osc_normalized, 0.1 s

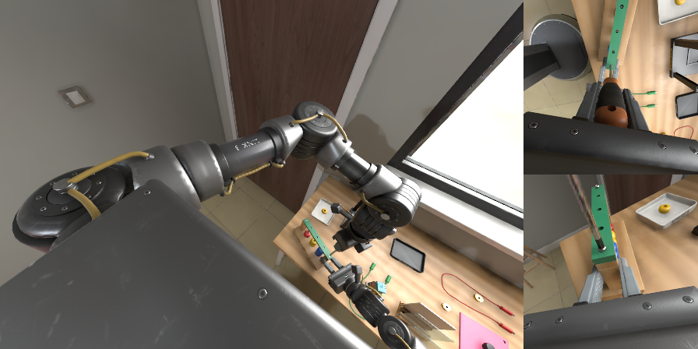R 413 -72 73, 43 77 -47, 87 -49 0, 24. L 414 -72 263, 0 0 -100, 85 -53 0, 33. Base. Camera 110 44 869, 50 36 -78, 59 -81 0

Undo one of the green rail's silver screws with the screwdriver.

[0.000, 0.000, 0.000, 0.000, 0.000, 0.000, 0.68, 0.000, 0.000, 0.000, 0.001, 0.000, 0.319, 1.00, 0.000, 0.000, 0.000]
